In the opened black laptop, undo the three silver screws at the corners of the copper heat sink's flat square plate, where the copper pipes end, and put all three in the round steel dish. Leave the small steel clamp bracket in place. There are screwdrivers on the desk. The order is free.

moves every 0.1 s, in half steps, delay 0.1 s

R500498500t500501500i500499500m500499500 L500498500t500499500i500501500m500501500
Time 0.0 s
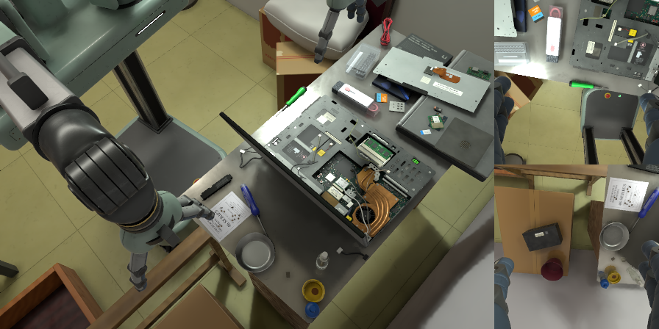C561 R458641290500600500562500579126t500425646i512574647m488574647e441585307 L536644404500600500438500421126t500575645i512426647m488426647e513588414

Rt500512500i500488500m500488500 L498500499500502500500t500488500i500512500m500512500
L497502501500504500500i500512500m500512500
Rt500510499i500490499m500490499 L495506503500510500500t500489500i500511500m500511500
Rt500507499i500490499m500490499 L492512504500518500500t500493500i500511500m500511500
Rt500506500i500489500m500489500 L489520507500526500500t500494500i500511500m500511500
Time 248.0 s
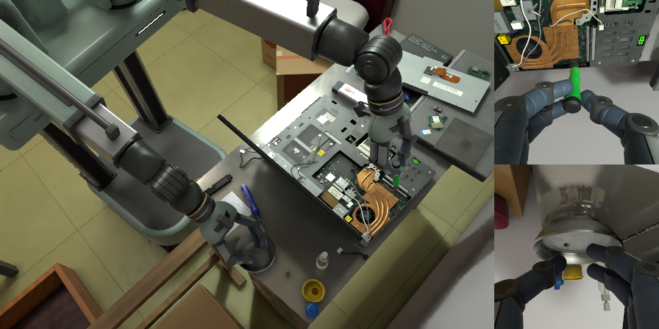C561 R486700303561571465549501587020t500481646i512518647m488518647e430647339 L562673339526590466589491545006t500511645i512488646m488487646e526617375

L503500499511548491500
hold
hold
hold
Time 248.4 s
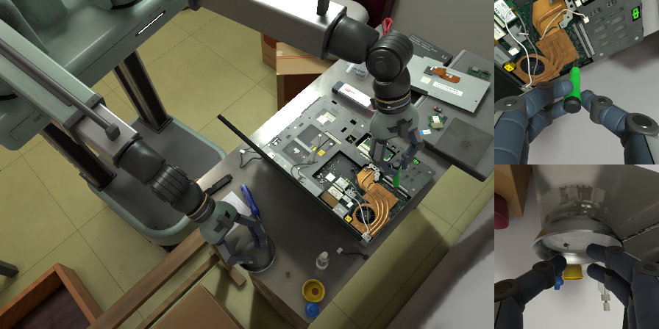C561 R486700303561571465549501587020t500481646i512518647m488518647e430647339 L562674339522591465596486524006t500511645i512488646m488487646e528617375

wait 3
L498498499
hold
hold
L501500498
L501502496
L504504495
L502504494
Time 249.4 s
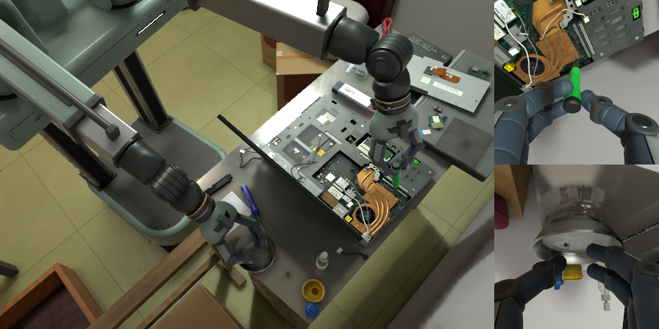C561 R486700303561571465549501587020t500481646i512518647m488518647e430647339 L562674339522591465596486525006t500511645i512488646m488487646e528617374

L503506497
L501506498
L503506499
hold
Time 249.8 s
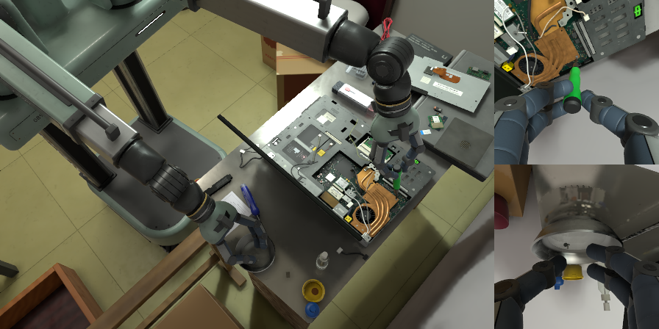C561 R486700303561571465549501587020t500481646i512518647m488518647e430647339 L563675338522591465596486525006t500511645i512488646m488487646e529618374

hold
L500502500
L499498502
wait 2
L502502501
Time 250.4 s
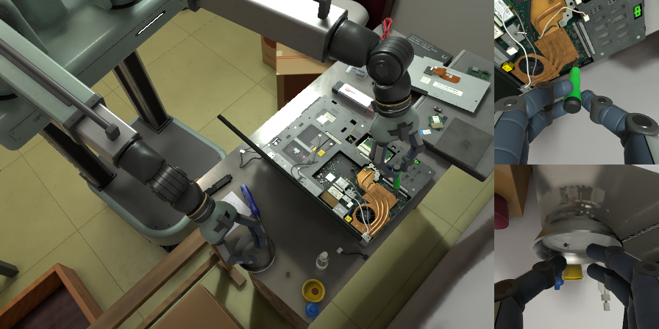C561 R486700303561571465549501587020t500481646i512518647m488518647e430647339 L563675338522591465596486525006t500511645i512489646m488487646e529618374

L502506501
hold
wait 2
L500506500497488501500
L500506500492470504500
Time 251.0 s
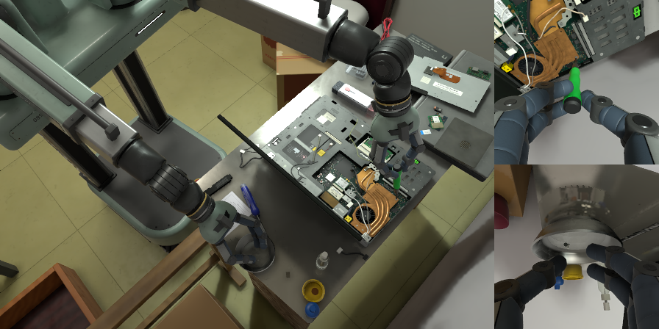C561 R486700303561571465549501587020t500481646i512518647m488518647e430647339 L563675339522591465596486525006t500511645i512489646m488487646e529618374

L496508501484432510500
L494508500477398518500
L492506499472372522500
L492506498469362524500
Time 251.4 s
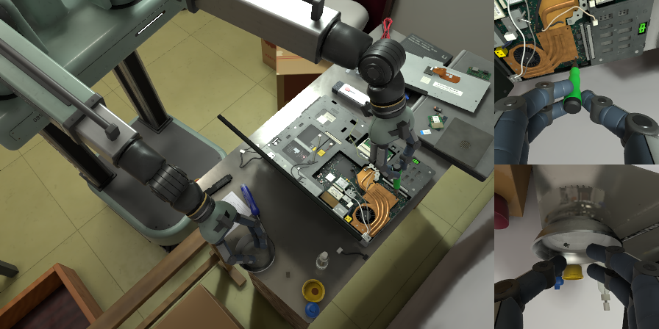C561 R486700304561571465549501587020t500481646i512518647m488518647e430647339 L562675339530590467580495560006t500511645i512489646m488487646e523619373

L493506496469358524500
L496506494469356524500
L496504492469356524500
L496504492467356523500
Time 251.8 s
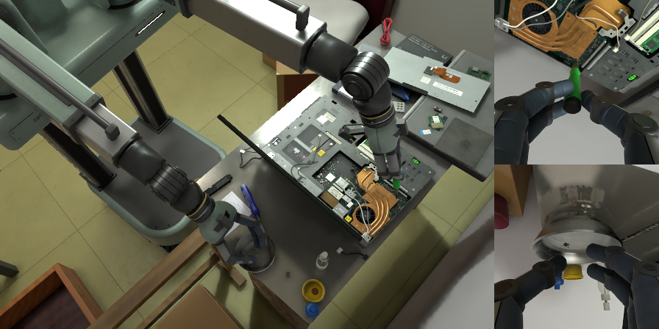C561 R486700304561571465549501587020t500481646i512518647m488518647e430647339 L561676339539590480512516598006t500511645i512489646m488487646e518619366

L493506496464362520500m500514494
L489508501461368517500
L487510502460374514500
L486510504460382512500
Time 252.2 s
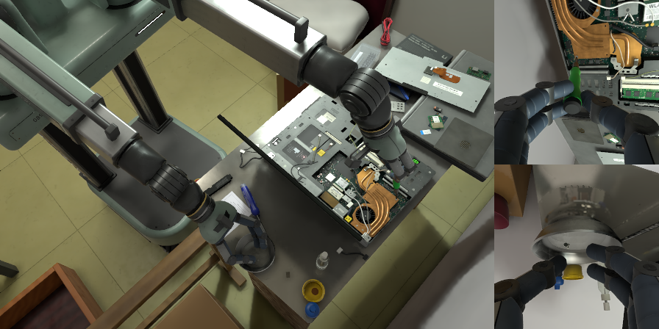C561 R486700303561571465549501587020t500481646i512518647m488518647e430647339 L560676339540592493440532573006t500511645i512489646m488487646e517619360

L491508503470414509500
hold
hold
hold
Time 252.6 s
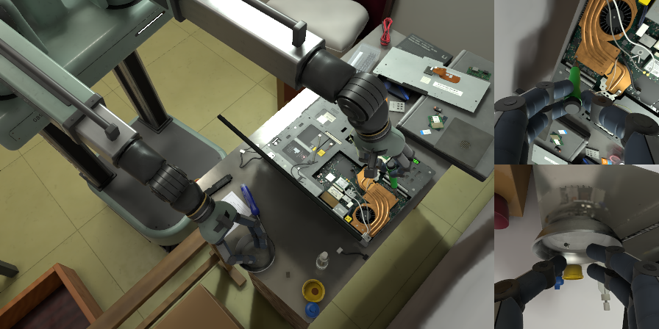C561 R486700303561571465549501587020t500481646i512518647m488518647e430647339 L558677340538592496413537534006t500511645i512489646m488487646e517619359

hold
hold
L500500500
L500496500504508499500
L504492499518542495500
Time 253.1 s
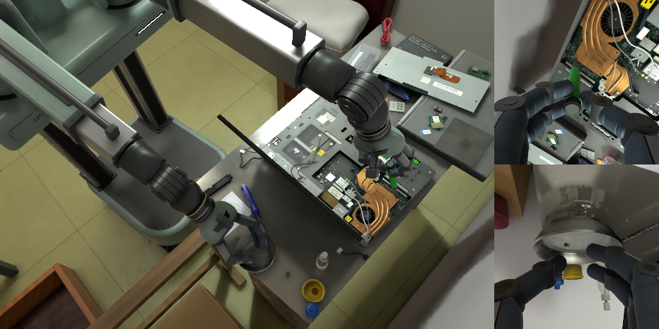C561 R486700303561571465549501587020t500481646i512518647m488518647e430647339 L558677340538592496413537533006t500511645i512489646m488487646e517619359

L509490497532584491500
L512490495542616488500
L514492496542632486500
L513494500539636483500
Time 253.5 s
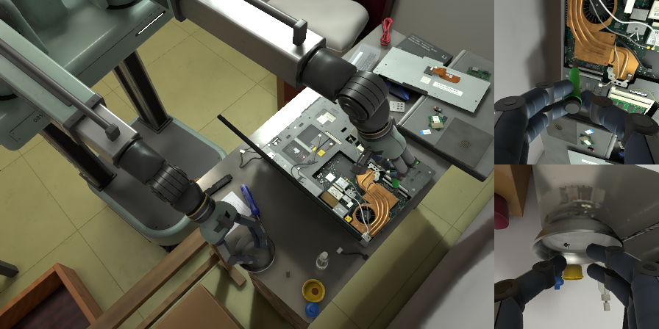C561 R486700303561571465549501587020t500481646i512518647m488518647e430647339 L560675339540591493447530580006t500511645i512489646m488487646e517618360

L510496503536638480500
L505496504533638477500
L505496504529638476500
L507496504529638476500
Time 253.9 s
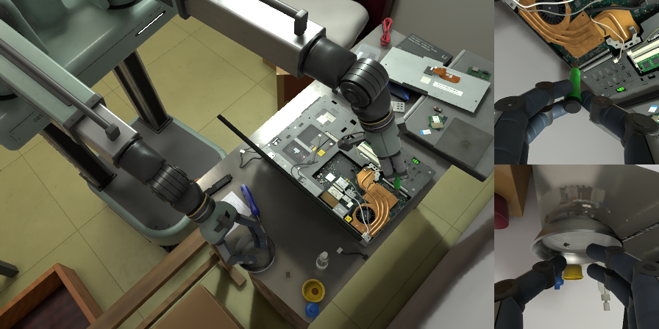C561 R486700303561571465549501587020t500481646i512518647m488518647e430647339 L562675339539590479523513596006t500511645i512489646m488487646e518619368

L507496504529640476500
L508496502529640476500
L506496500529640476500
L502498501528638473500
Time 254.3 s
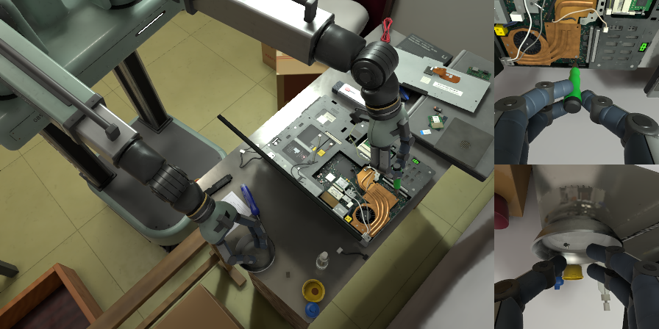C561 R486700303561571465549501587020t500481646i512518647m488518647e430647339 L562675339528590466585493552006t500511645i512489646m488487646e525619374

L497500501524632470500
L497502501516596476500
L500504500508546488500
L503506499496474507500
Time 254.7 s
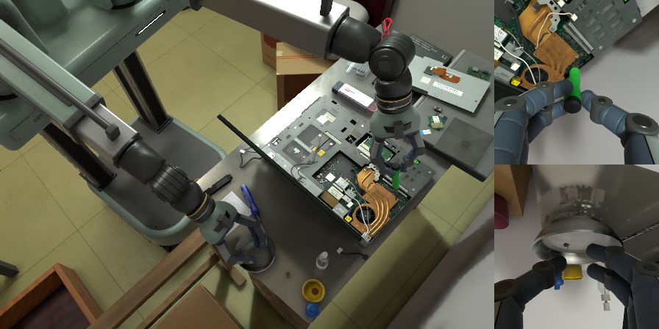C561 R486700303561571465549501587020t500481646i512518647m488518647e430647339 L562675339519590462597478494006t500511645i512489646m488487646e530619376

L503504497487416521500
L499502497477376526500
L496502499472362527500
L494500500469356526500
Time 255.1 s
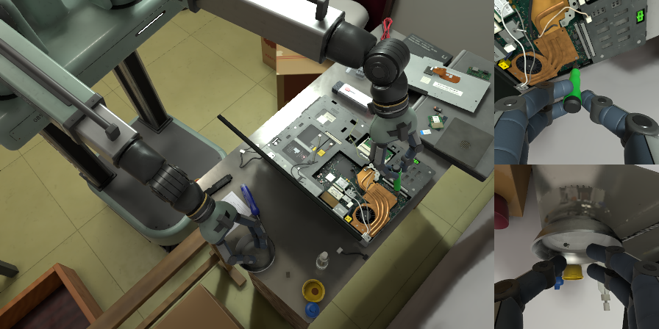C561 R486700303561571465549501587020t500481646i512518647m488518647e430647339 L563676339528590466587492549006t500511645i512488646m488487646e525620374

L492500499469356524500
L492498498469356524500
L493498496469356524500i500511496m500514495
L493498496469356524500
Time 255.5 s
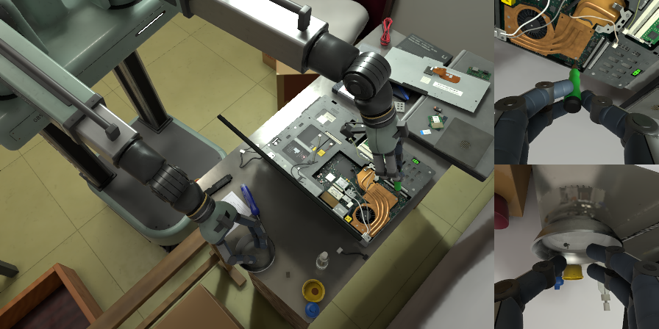C561 R486700303561571465549501587020t500481646i512518647m488518647e430647339 L562676339539590478523513596006t500511645i512488646m488487646e519620368

L496498494470362522500
L497498497479400514500
L498498499487444508500
hold
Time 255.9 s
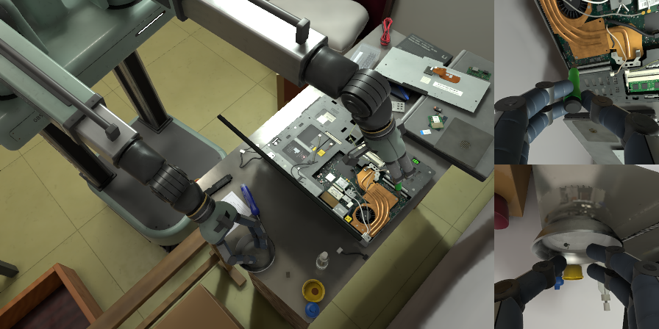C561 R486700303561571465549501587020t500481646i512518647m488518647e430647339 L561676338540591491462525589006t500511645i512488646m488487646e518619360

hold
hold
hold
L500490500
L500482500503508499500
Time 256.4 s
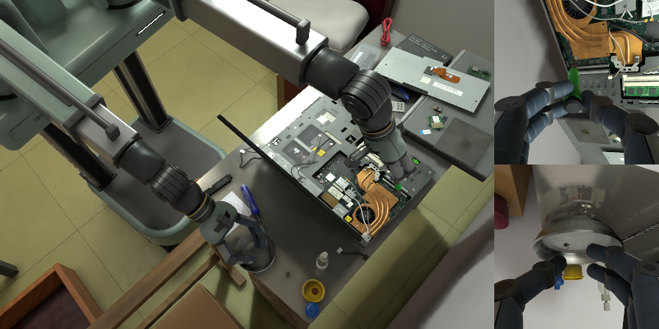C561 R486700303561571465549501587020t500481646i512518647m488518647e430647339 L561676338540591491459526588006t500511645i512488646m488487646e518619360

L501478503513546494500
L500480506523590486500
L501486509531624483500
L501492509536636480500
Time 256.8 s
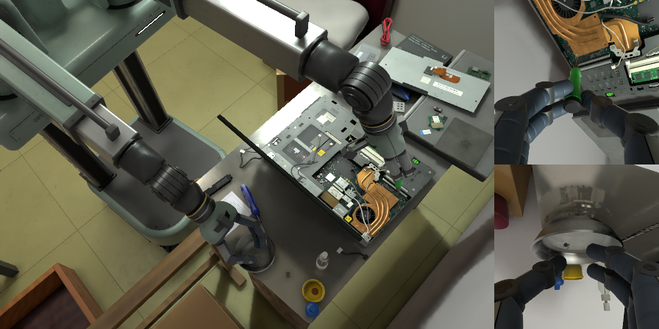C561 R486700303561571465549501587020t500481646i512518647m488518647e430647339 L561673339540591485497518598006t500511645i512489646m488487646e518617364

L504498508534634479500
L503502503529620482500
L502502501521582488500
L500500500511544493500
